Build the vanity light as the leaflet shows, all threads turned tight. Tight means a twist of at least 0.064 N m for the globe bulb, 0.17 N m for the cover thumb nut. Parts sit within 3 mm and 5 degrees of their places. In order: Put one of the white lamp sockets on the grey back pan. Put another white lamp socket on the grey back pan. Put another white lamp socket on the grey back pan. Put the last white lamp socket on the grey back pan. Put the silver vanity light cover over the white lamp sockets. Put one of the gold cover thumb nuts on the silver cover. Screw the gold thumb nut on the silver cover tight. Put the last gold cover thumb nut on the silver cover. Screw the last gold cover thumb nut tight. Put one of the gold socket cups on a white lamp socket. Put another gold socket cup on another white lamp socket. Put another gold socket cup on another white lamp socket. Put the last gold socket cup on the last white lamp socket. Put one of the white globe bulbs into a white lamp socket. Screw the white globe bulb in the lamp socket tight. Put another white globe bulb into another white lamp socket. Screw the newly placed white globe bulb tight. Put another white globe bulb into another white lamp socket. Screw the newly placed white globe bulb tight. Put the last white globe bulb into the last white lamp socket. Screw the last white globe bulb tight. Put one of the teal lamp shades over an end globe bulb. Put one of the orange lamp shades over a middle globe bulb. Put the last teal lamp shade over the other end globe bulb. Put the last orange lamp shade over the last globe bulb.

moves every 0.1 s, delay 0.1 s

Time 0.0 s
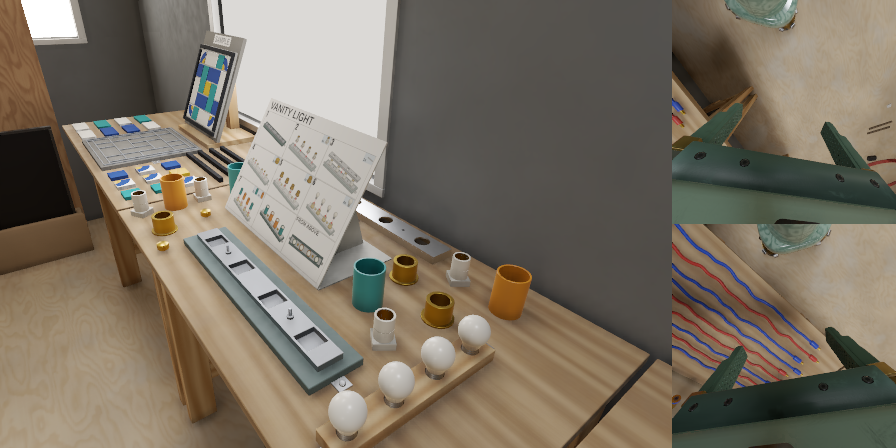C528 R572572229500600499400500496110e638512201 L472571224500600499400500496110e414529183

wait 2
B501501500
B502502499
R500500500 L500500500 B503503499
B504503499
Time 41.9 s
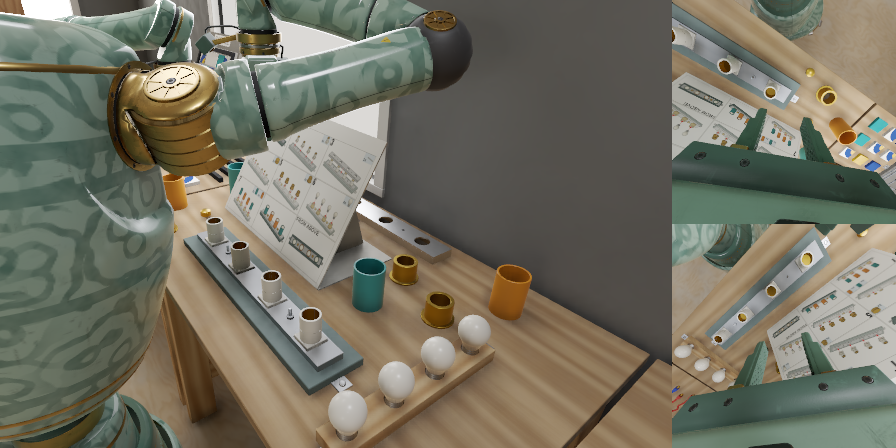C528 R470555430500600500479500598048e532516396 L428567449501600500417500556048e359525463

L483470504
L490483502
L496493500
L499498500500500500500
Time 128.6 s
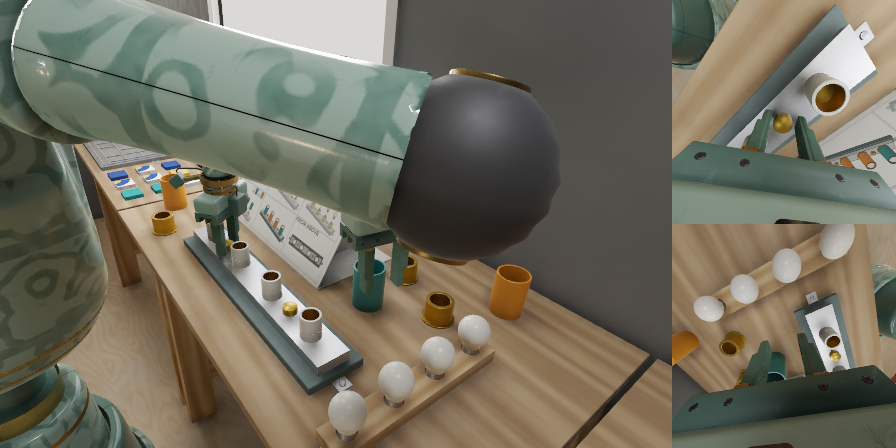C528 R518591373501600500410501456038e518519302 L447616435500600501525499597033e391525462

L499500500500446499500e504493499
L500499500500446499500
L500499500499446500500
L500500500499445500500
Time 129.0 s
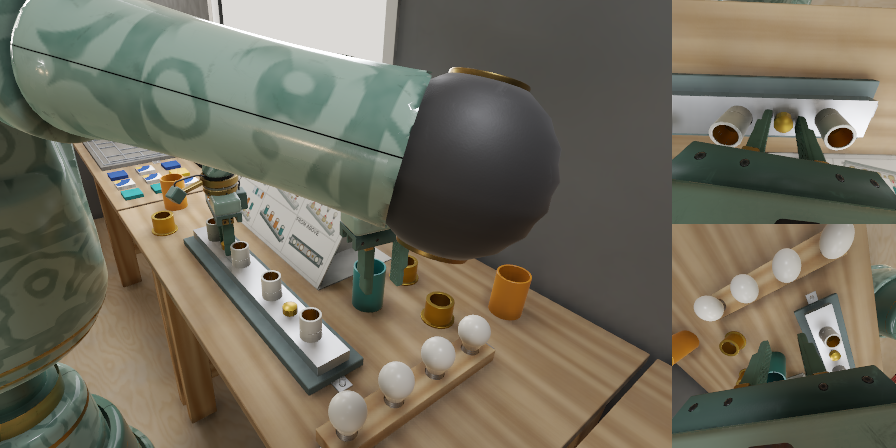C528 R518591373501600500410501456038e518519302 L447616435500600501447500585033e392523462

L500500500500446500500
L499499499500446500500
L499499499500446499500e506491498
L500500500500450499500
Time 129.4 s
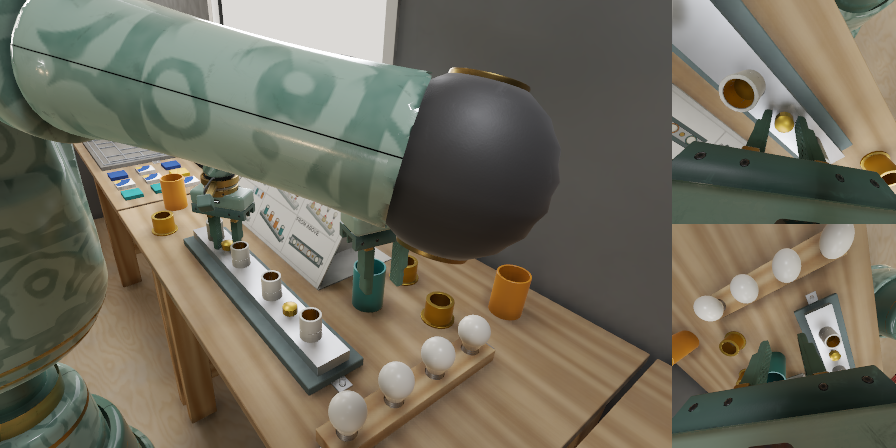C528 R518591373501600500410501456038e518519302 L447616435499600500402499518033e393521462

L500500500500469500500
L499499500500489500500
hold
hold
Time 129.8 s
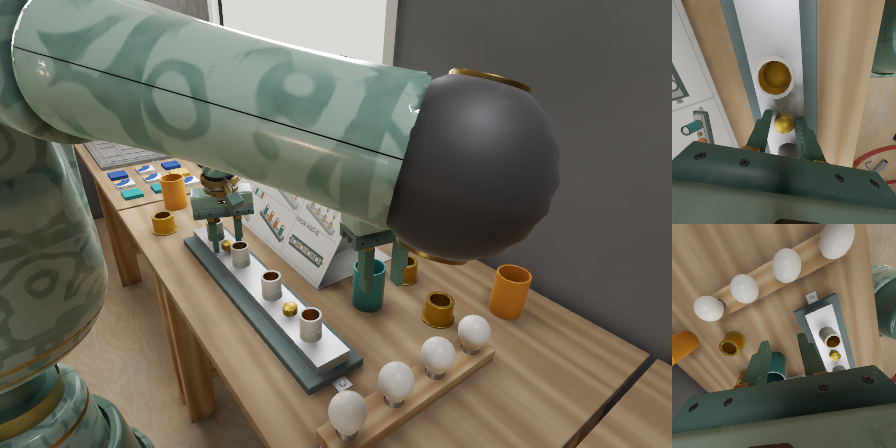C528 R518591373501600500410501456038e518519302 L447616435500600501405500470033e395518461

L500500500500500500467
hold
hold
hold
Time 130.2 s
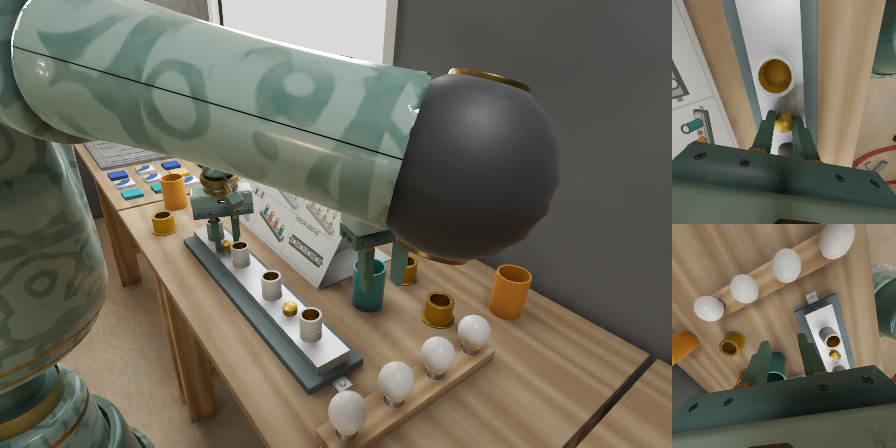C528 R518591373501600500410501456038e518519302 L447616435500600501405500470024e395518461

L500500499500504500500
L500500499500523500500
L500500499500543500500
L500500499500553500500
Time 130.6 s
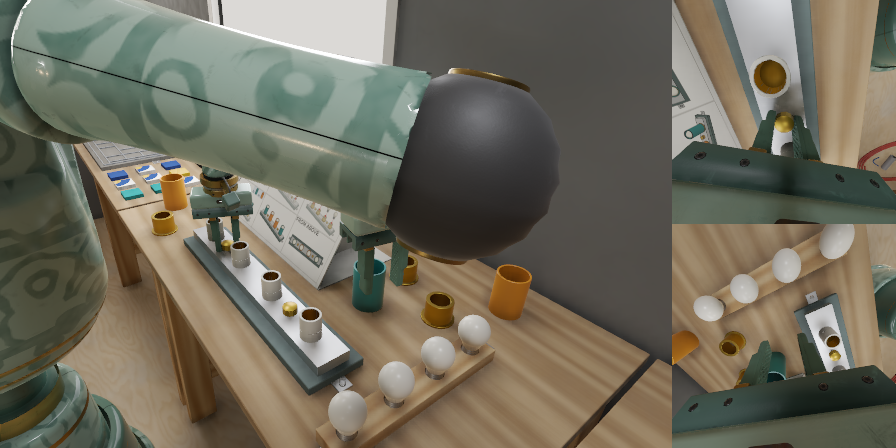C528 R518591373501600500410501456038e518519302 L447616435500600501401500484024e394519461

L500500499500554501500
L499500500500554501500
L499500500500554500500
L499500500501555500500
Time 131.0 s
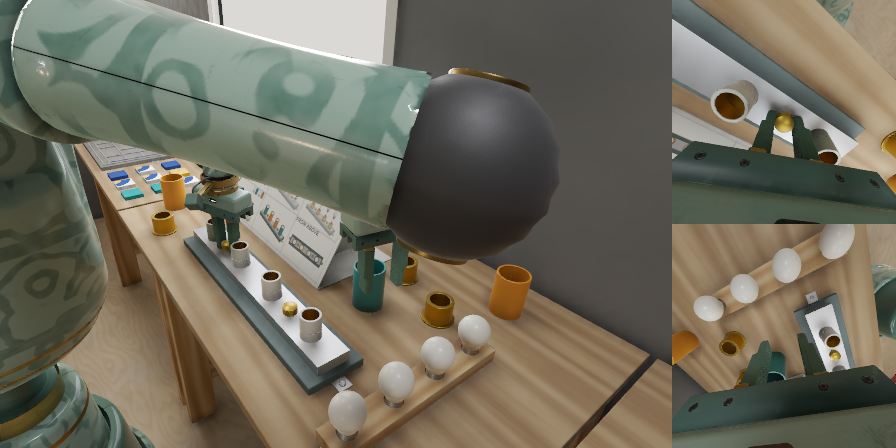C528 R518591373501600500410501456038e518519302 L447616435500600500420500560024e393522462

L499500500501554500500e499503500
L499500500501554501500
L499500500501554501500
L499500501501555501500
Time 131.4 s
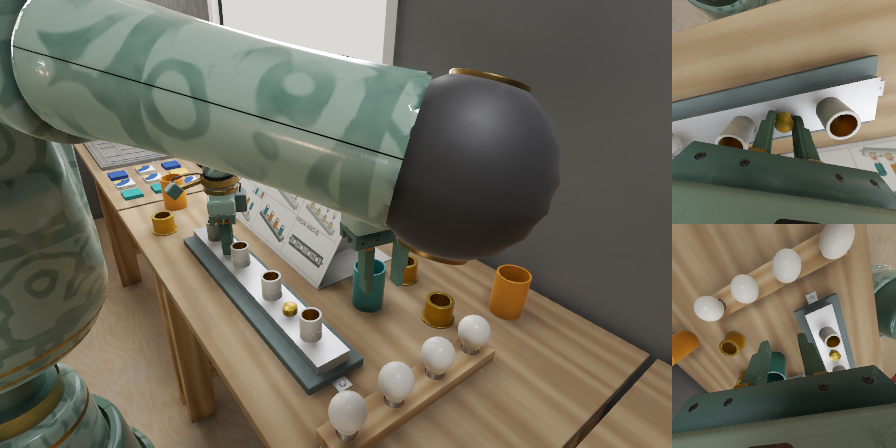C528 R518591373501600500410501456038e518519302 L447616434500600500490500599024e391524462

L499500501501555500500
L499500501501554500500
L499500501501554500500
L499500501501554500500
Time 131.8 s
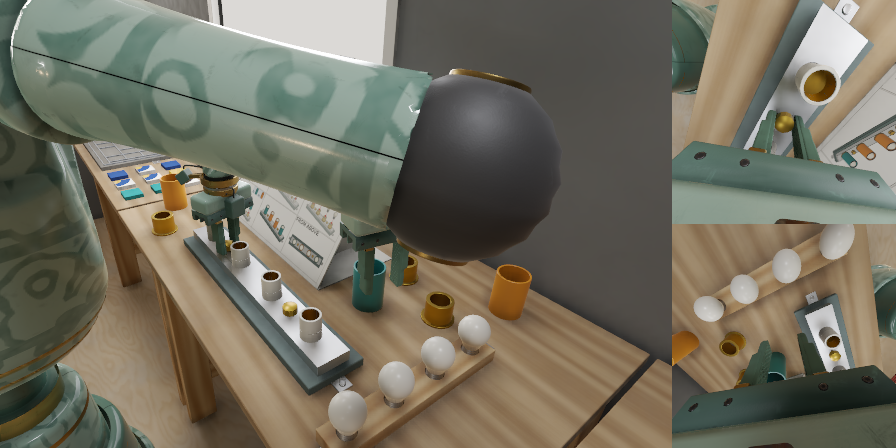C528 R518591373501600500410501456038e518519302 L447616434500600500566500575024e390527463

L499500502501555500500
L499500502501555500500e499501500
L499500502501554500500
L500500502501554500500
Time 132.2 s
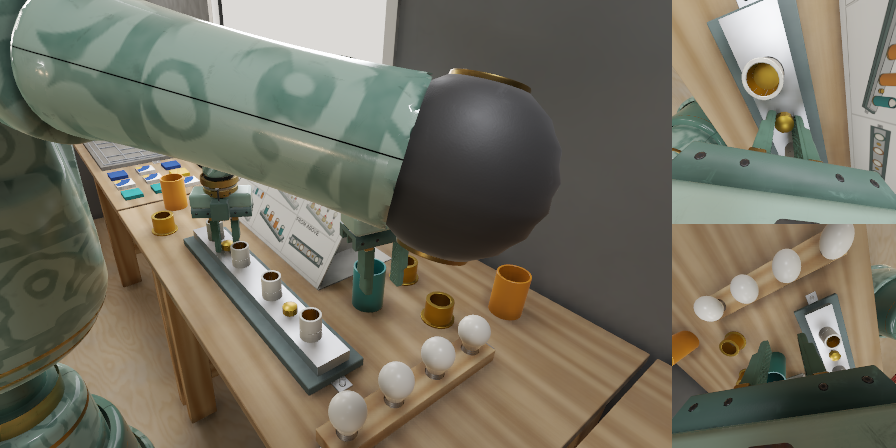C528 R518591373501600500410501456038e518519302 L447616434500600500600500502024e389529463

L500500502501554500500
L500500502501554500500
L500500502501554500500
L500500502501555500500
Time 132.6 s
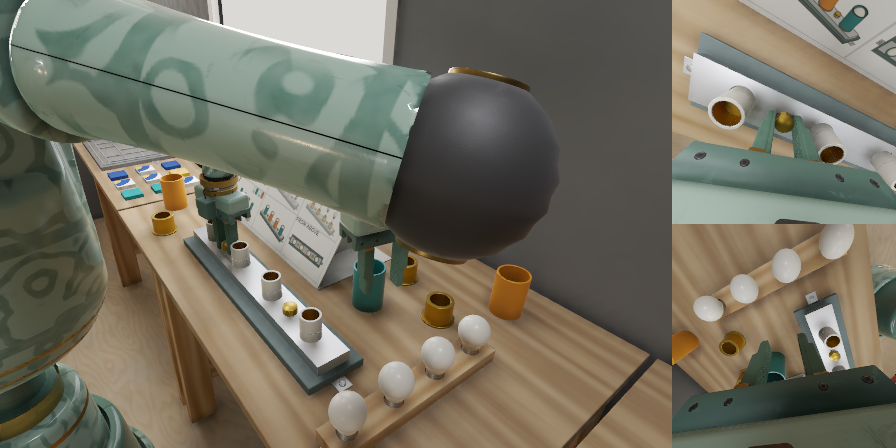C528 R517591373501600500410501456038e518519302 L447616434500600500570500429024e388530463

L500500502501555500500
L501500501501554500500
L501500501501554500500e501500500
L501500501501554500500
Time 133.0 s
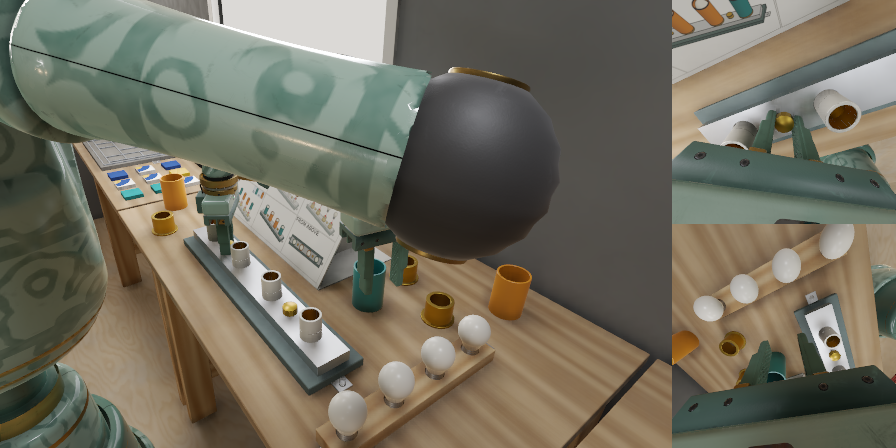C528 R517591373501600500410501456038e518519302 L447616434500600500495500400024e387532462

L501500501501550500500
L501500501501531500500
L500500500501511500500
hold
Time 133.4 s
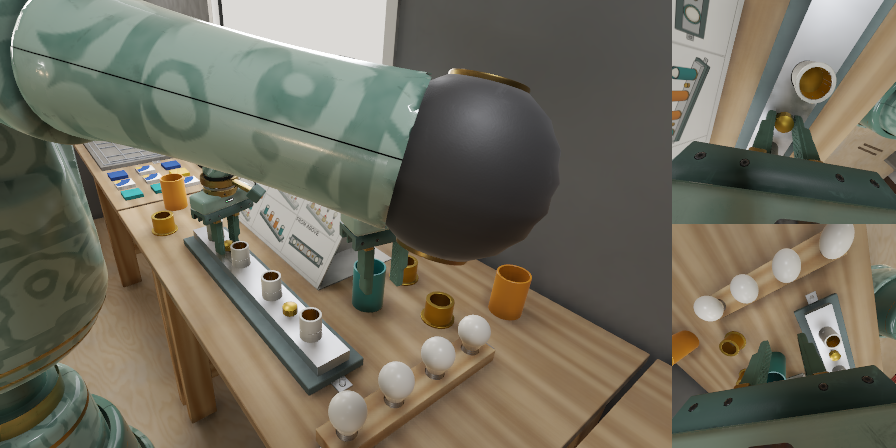C528 R517591373501600500410501456038e518519302 L447616435500600500434500425024e387533462

L500500500500500499500
hold
hold
hold
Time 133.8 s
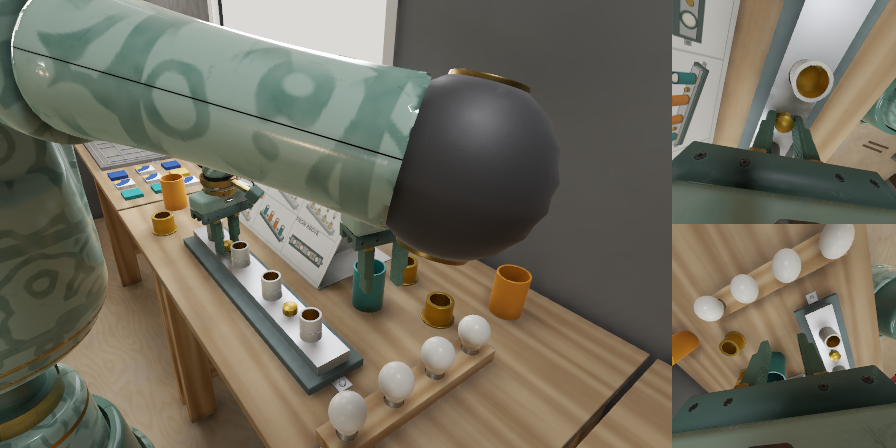C528 R518591373501600500410501456038e518519302 L447616435500600500432500426023e387533463

hold
L500500500500500500510
hold
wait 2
L500500500500487500500
